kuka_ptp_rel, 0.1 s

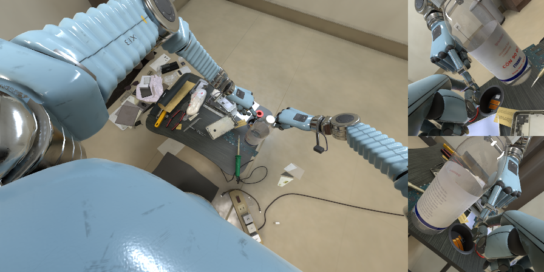R joints 84 53 -79 58 140 -40 -98, 694 -120 327, 9 -8 -99, 13 99 -7, 0, tips 34 119 86, 31 167 127, 6 63 69, -9 58 62, -21 58 56. L joints 107 46 -125 70 36 19 38, 687 52 326, 13 9 -99, -23 97 6, 0, tips 34 -119 86, 32 -168 127, 6 -62 69, -9 -58 63, -21 -58 57. Torso joints 14. Camera 277 29 925, 31 19 -93, 52 -86 0

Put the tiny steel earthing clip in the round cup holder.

R: PTP_REL {A1 -0.66, A2 -1.09, A3 0.62, A4 -1.73, A5 -0.01, A6 -0.45, A7 -1.02}
R: SET_index({index_x 0.9, index_y -0.2, index_z 0.5})
L: PTP_REL {A1 -0.97, A2 -0.61, A3 0.34, A4 -1.18, A5 -0.08, A6 0.31, A7 -0.24}
L: SET_index({index_x -0.6, index_y 1.1, index_z 0.6})
